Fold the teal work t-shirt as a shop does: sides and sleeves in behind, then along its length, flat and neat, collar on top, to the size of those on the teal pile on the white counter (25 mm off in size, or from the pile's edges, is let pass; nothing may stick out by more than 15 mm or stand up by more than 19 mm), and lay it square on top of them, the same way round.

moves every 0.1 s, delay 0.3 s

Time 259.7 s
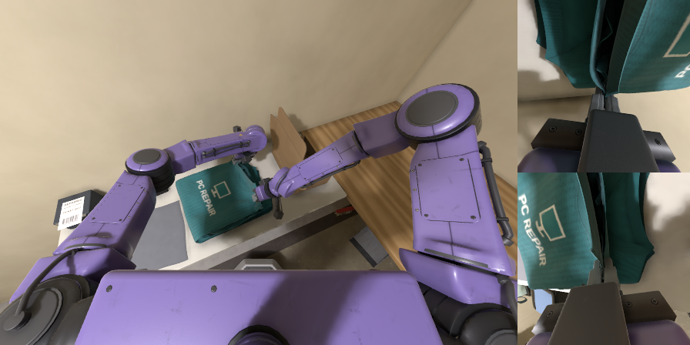C558 R496665320456588516584534542008e573551304 L473664365456588516416466458008e433591307 E500558

hold
hold
R500500500
hold
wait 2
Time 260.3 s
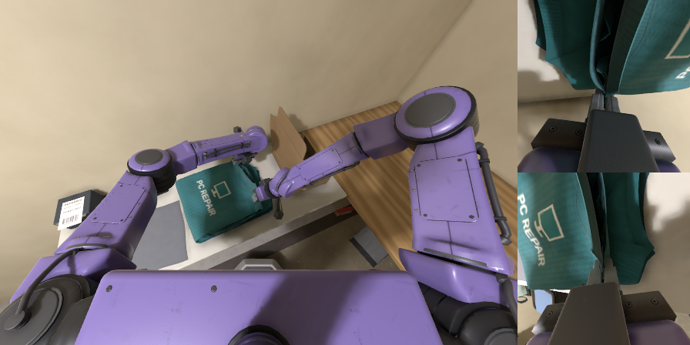C558 R496665320456588516584534542008e573552304 L473665365456588516416466458008e434592307 E500558

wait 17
R502501501500500500508 L501502501499500500508
R503502502500500500514 L503502502499500500514
R505501502 L505501503
R505499503501500500506 L505498503500500500506
R506496503501500498500 L506496503501500498500
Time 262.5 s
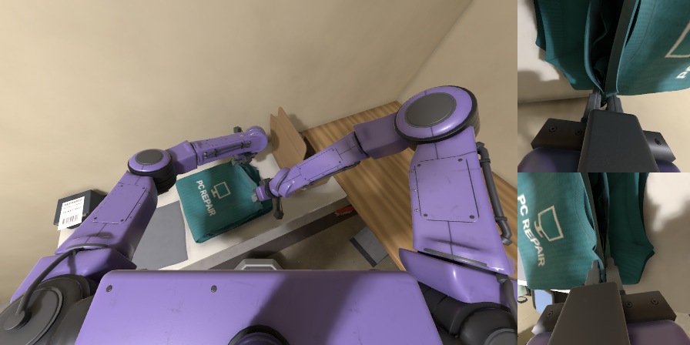C558 R497665320456588516584534542023e573552304 L473665365456588516416465458022e434592307 E500558

R507495503502500497506 L507495503502500496506e498501500
R508495504503500494500 L509495504503500494500
R510496505504500493504 L510496505504500493504
R511496507504500491500e483482496 L512496506505500492500
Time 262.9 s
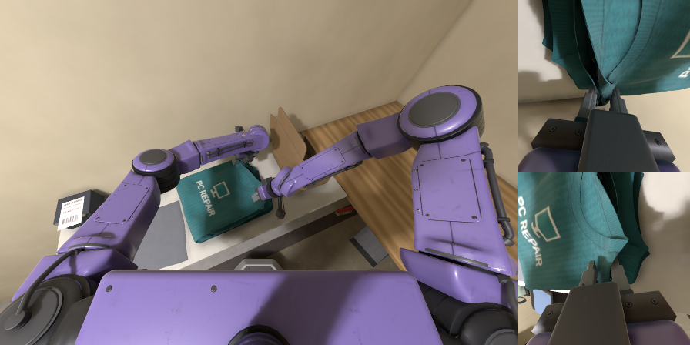C558 R498665321457589516584533543034e574551304 L475665366456589516416466458034e436592307 E500558

R513496507505500491500e481481495 L513496507505500491500
R513496507505500490500e480481495 L513496507505500490500
R514497506505500490500e481484494 L513496507506500489500
R513496507505500489500e481485494 L514496507506500489500
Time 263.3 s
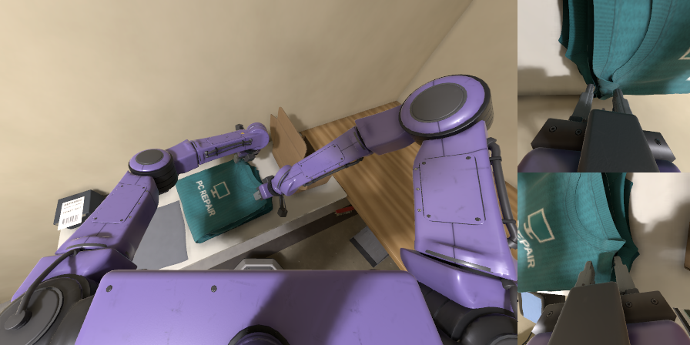C558 R502663323464591520587524544038e571547303 L479663368464591520413475456038e435592307 E500558

R513495507506500489503e481485493 L513496507506500490503
R513494506505500490500 L513494506505500490500
R512493506505500491500 L511493505504500491500
R510491505504500493500 L509490505504500493500
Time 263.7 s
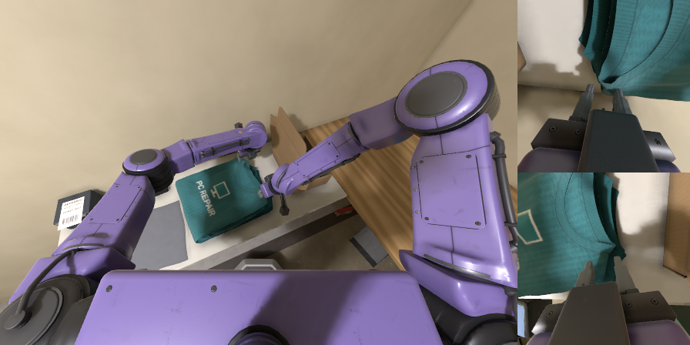C558 R507662325475593526589511545038e565541301 L483662371475593526411489455038e432592307 E500558

R507488504503500494500 L507487504503500494500
R505484502502500495500 L506484503502500495500
R503480501502500496500 L503481501502500496500e493495501
R499476499501500497500 L499477499e489495499
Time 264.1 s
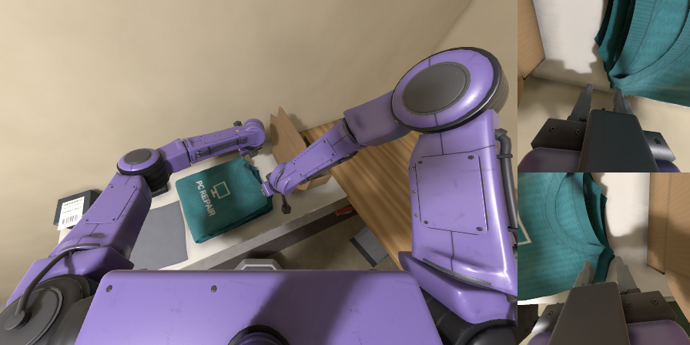C558 R511659328486594531589498545041e559535298 L487659373485594531411501455041e429590307 E500558

R496474498501500498500 L496474498501500498500
R494473497 L495473497501500498500
R493474496501500499500 L493473497
R494478497 L494478496
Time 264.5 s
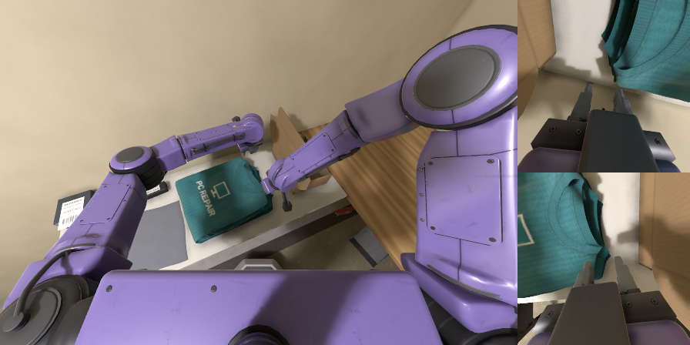C558 R511651328489594533589494545041e556527292 L487652373489594533411505455041e425589307 E500558

R494483497 L494482497
R497490498 L497490498
R498495499
hold
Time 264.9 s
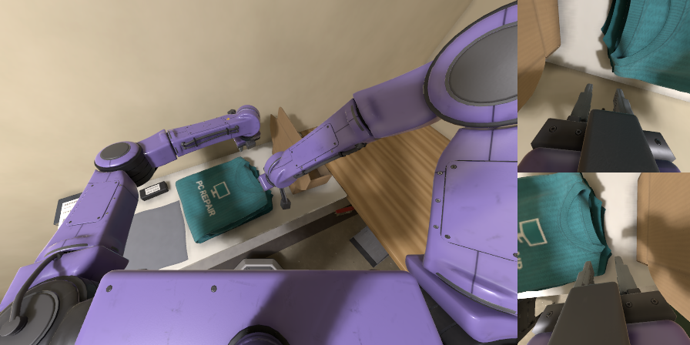C558 R509644327490594534589493545041e555523288 L486644372490594534411507455041e422585307 E500558

L500500500
hold
R500500500499500500473 L499500499500500500473
R497503498498500499500 L497502496499500500500
R493505496497500499500 L494505493498500500500
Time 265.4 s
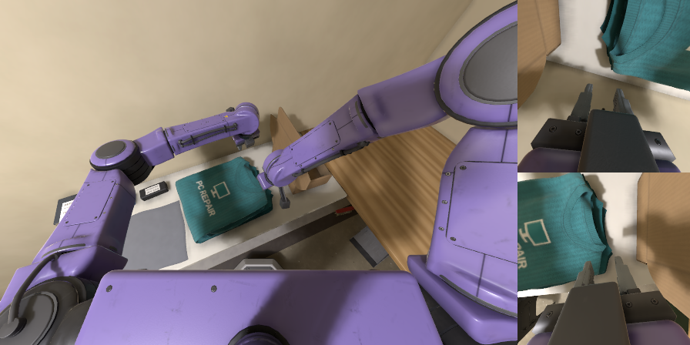C558 R508642326490594534589493545041e556521287 L485642371490594533411507455041e421584307 E500558

R490509494495500498500 L492509490497500500500e492506497
R488511492494500498500 L490511489496500499500
R487513492493500498500 L489513488496500499500
R487514491492501498500 L489514487495500499500
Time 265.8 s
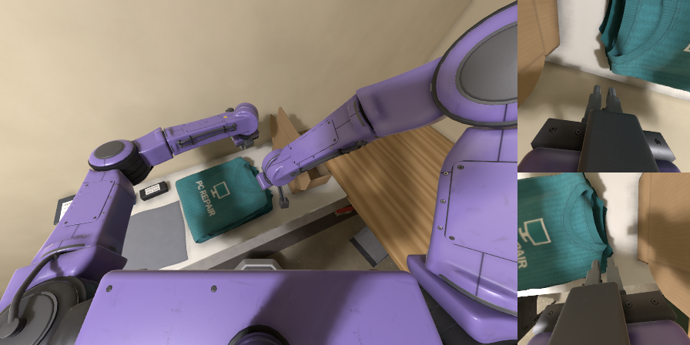C558 R507643326491594532589493545014e555522288 L484643370490594533411506455014e420584306 E500558

R487516492492501498500 L489516487495501500500
R487517492491501498500 L489517488495501500500
R488518493491500498500 L489518489495500499500
R489518493491500498500 L490519490494500499500e493510495
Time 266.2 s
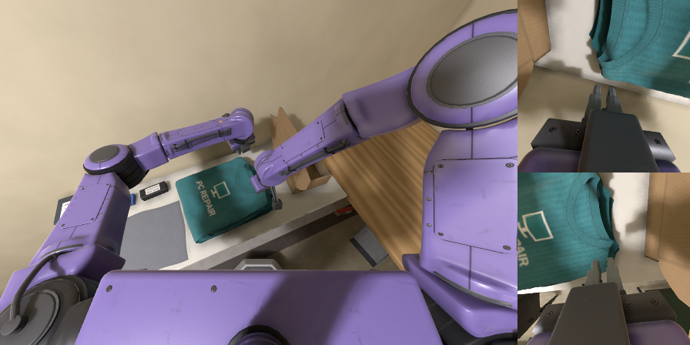C558 R503647323493597525589495546014e554527292 L481647366491596528411505455014e416586305 E500558

R490518494491500498500 L492519491494500499500e496511496
R492518495492500498500 L493519493495500499500
R493518496492500498500 L494518495496500499500
R494517497493500498500 L495517496496500500500
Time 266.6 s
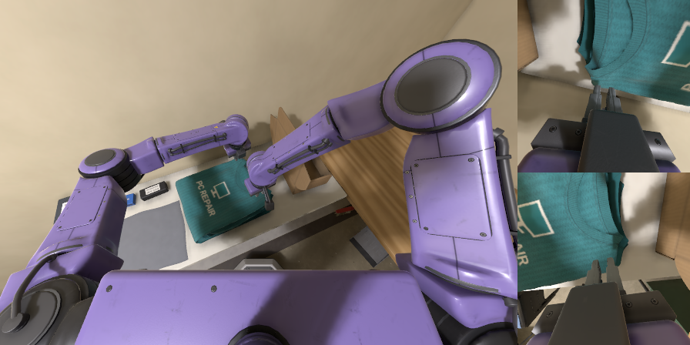C558 R499653321496599514589497545014e553534297 L477653363492597522411503455014e413588303 E500558

R495515498494500498500 L496515497496500500500
R497513498495500498500 L497513498497500500500
hold
L499503499499500500500
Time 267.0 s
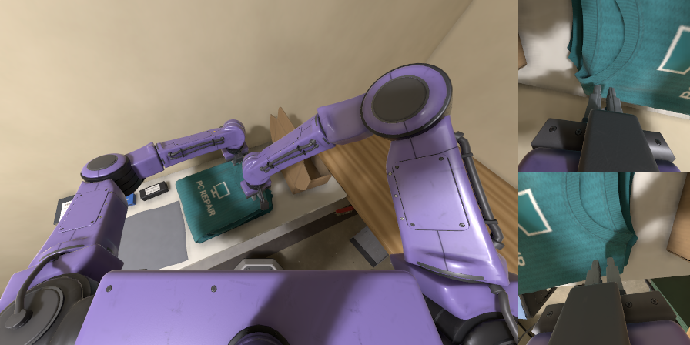C558 R496659319499600504589499545014e552542301 L475659361493598517411501455014e412591302 E500558

hold
hold
R500500500 L500500500
hold
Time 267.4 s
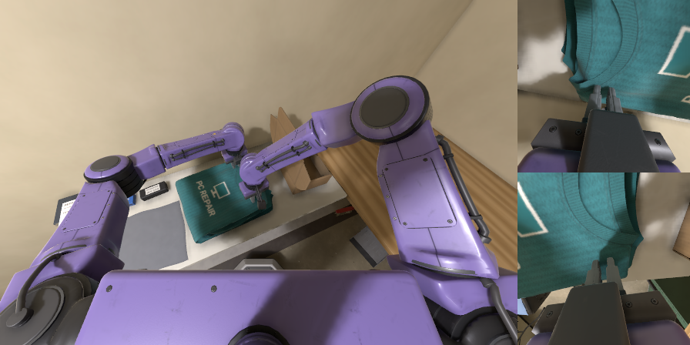C558 R496663319500600500589500545014e551546303 L474663360493599514411500455014e413592302 E500558

R500502500 L500501501
R500503500500501500500 L501502501500500499500
R500503500 L501503501
R500503500 L500503500
R500503500 L500503500
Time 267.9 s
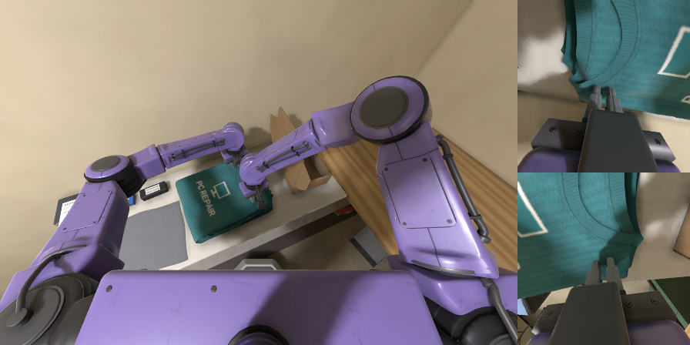C558 R496663319500600500589500545014e550547303 L474663360493599514411500455014e413592302 E500558

R500503500
R500503500e503504502 L500503500
Re503504502
R500502500 L500503500
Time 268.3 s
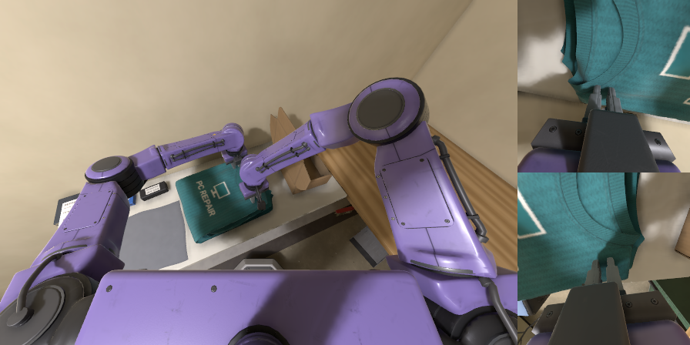C558 R496664319500600500589500545014e550547303 L474664360493599514411500455014e413592302 E500558

R500502500 L500503500
R500503500 L500503499
R500503500 L500503499
R500503500 L500503500
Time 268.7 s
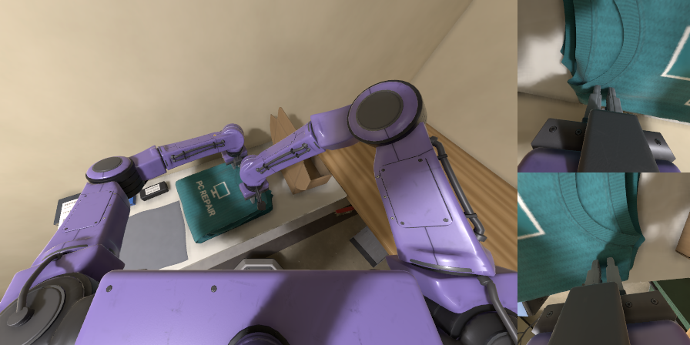C558 R496665319500600500589500545014e550549304 L474665360493599514411500455014e413593302 E500558

R500503500 L500503500e501505499
R500503500 L500503500
R500503500 L500503500
R500503499 L500503500
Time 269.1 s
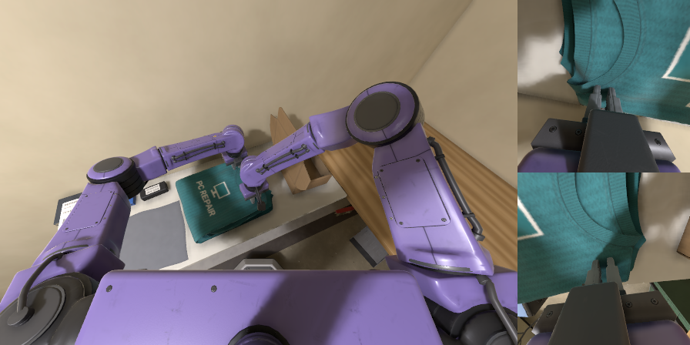C558 R496666319500600500589500545014e550549304 L474666360493599514411500455014e413594302 E500558

R500503499
R500503500 L500503500
R500503500 L500503500
R500503500 L500503500
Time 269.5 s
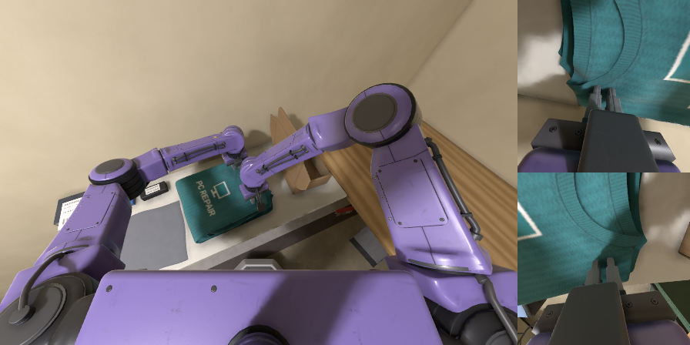C558 R496667319500600500590500545014e550550304 L474667360493599514411500455014e413595302 E500558

R500503500 L500503500
R500503500 L500504500
R500500500 L500500500
hold
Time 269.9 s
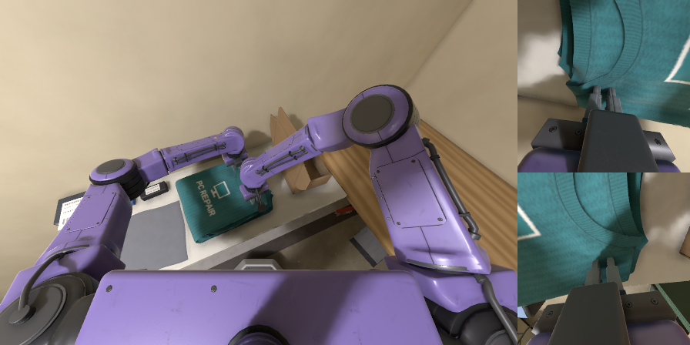C558 R496668319500600500589500545014e549550304 L474668360493599514411500455014e413595302 E500558

hold
hold
hold
R500500500
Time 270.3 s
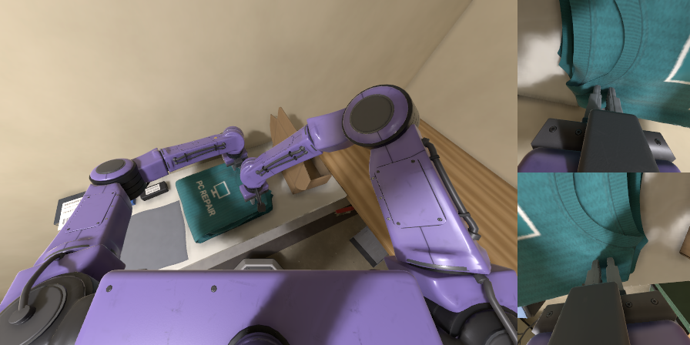C558 R496668319500600500589500545014e549550304 L474668360493599514411500455014e413595302 E500558

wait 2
R501500501 L501500500
L502500500
R502500501 L503500501
R503500501 L503500501
R504500501 L503500501
R504500501 L504500501
R504500501 L504500502
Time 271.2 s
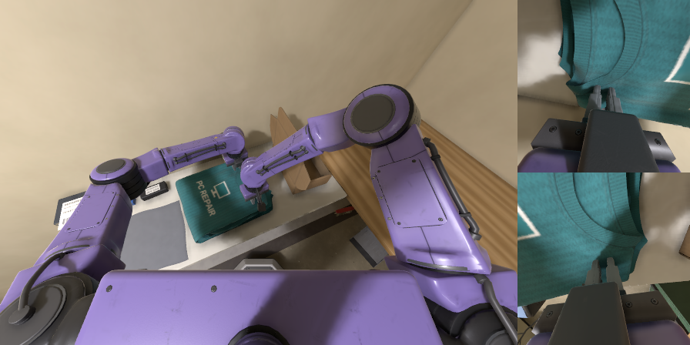C558 R496668319500600500589500545014e550550304 L474668360493599514411500455014e414595302 E500558

R504500502 L504500502
L503500502
R503500501 L503500501
R503500501 L503501501
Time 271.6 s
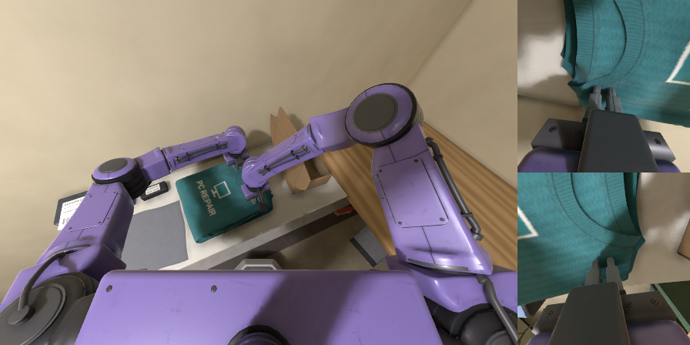C558 R497668319500600500589500545014e550550304 L476668361493599514411500455014e415594302 E500558

hold
L502501500
L501500500
L501500500
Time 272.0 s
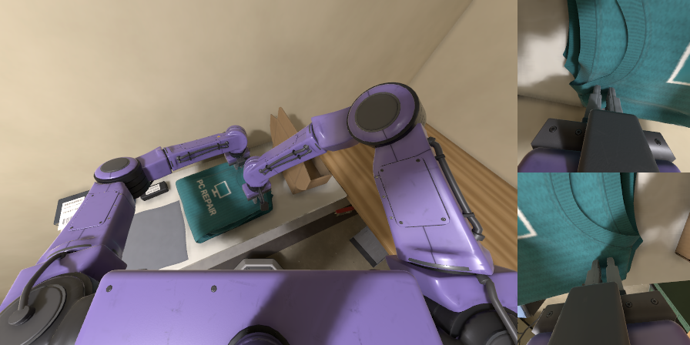C558 R498668320500600500589500545014e551550304 L476667361493599514411500455014e416594303 E500558

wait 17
R501502500 L500501500
R501503500 L500502500
L500503500
R500502500
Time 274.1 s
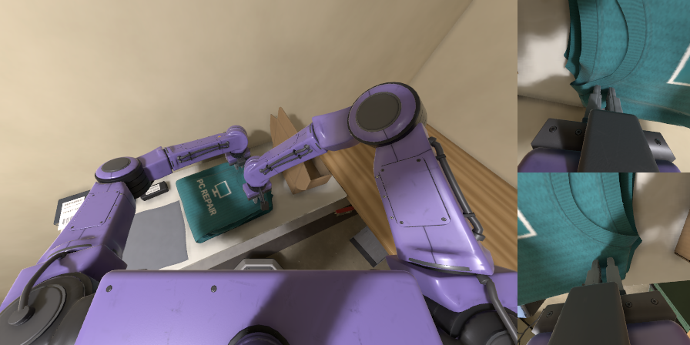C558 R498668320500600500589500545014e551550304 L477668361493599514411500455014e416594303 E500558

R501502501 L501502500
R502502501 L502502501
L503502501
R503501501 L503501501
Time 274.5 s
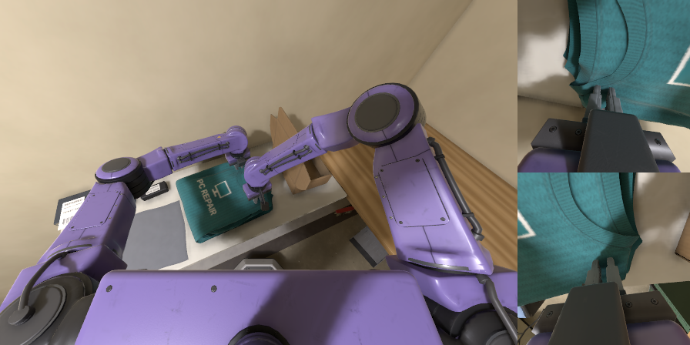C558 R498668320500600500589500545014e551550304 L477668361493599514411500455014e416595303 E500558

R504501502 L503501502
L504501502
R504501502 L504501502
R504501502 L504501502
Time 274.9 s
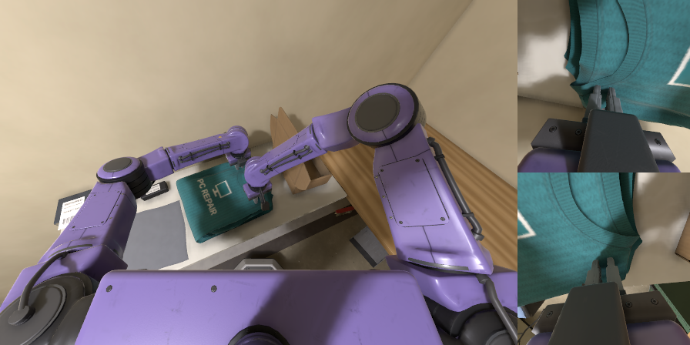C558 R499668320500600500590500545014e552550305 L477668361493599514411500455014e417595303 E500558

R505501502 L504501502
R505501502 L504501502
L504501502
R504501502500500500500 L504501502
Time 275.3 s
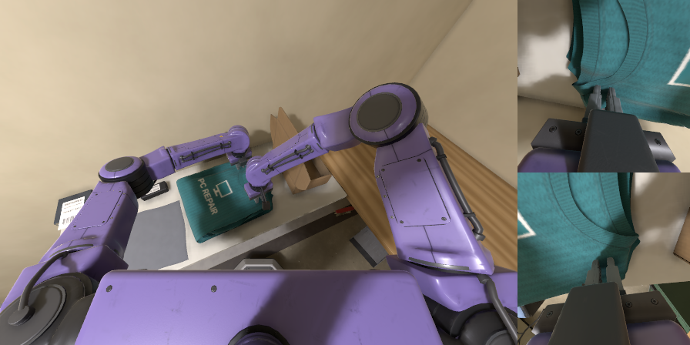C558 R500668320500600500590500545014e552550305 L478668362493599514411500455014e418595304 E500558

hold
R503501502 L502501501
hold
R502501501
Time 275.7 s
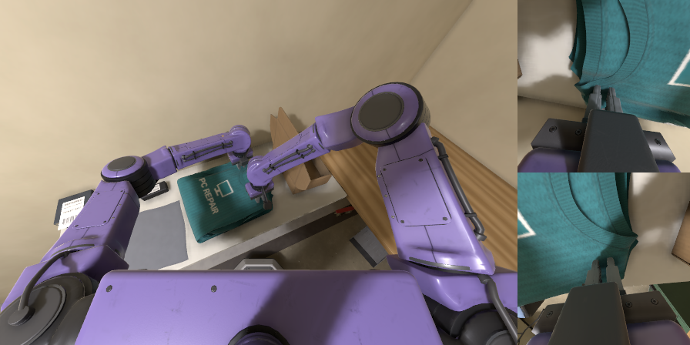C558 R501668321500600500589500545014e553550305 L479668362493599514411500455014e419594304 E500558

hold
hold
hold
hold
L501501501
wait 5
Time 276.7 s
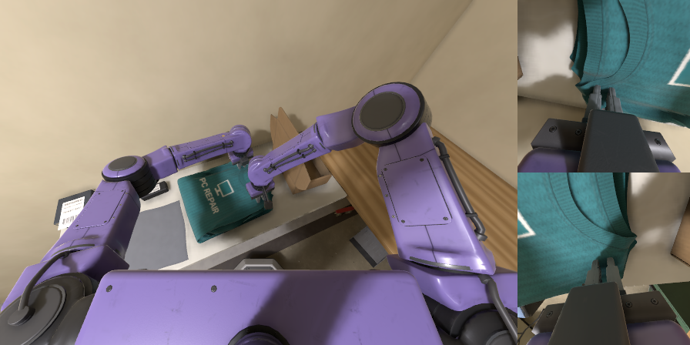C558 R501668321500600500589500545014e554550305 L480668363493599514411500455014e420594304 E500558

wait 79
R501496500 L501497500501500500500
R501491500 L501493500
R502485499 L500487501502500501500e496497500
R502482497 L499483501
R502478495 L499479501502500501500
R503476492e511483494 L499476501502500501500
R505474490 L499474501502500501500
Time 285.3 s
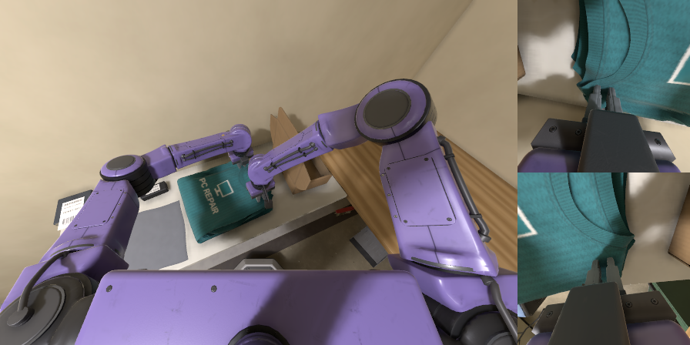C558 R501665321500600500589500545014e555546303 L480665362493599515411500455014e418593304 E500558

R507473488 L499473502502500501500
R508473485500499500500 L499471503502500501500e495488501
R510472483 L499470503502500501500e497488502
R511473481 L499469503502500501500e498488502
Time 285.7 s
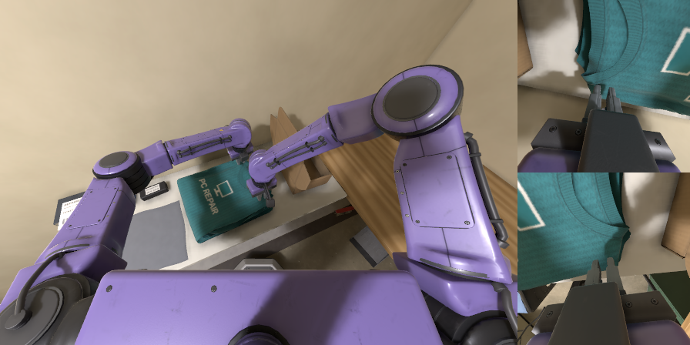C558 R503657318500600500590500545014e559540301 L479657363492598517411501455014e417589305 E500558

R512474480 L500469503502500502500e499486502
R513475479 L500470503
R513477479 L500472503501500501500
R512480480 L500475504501500501500
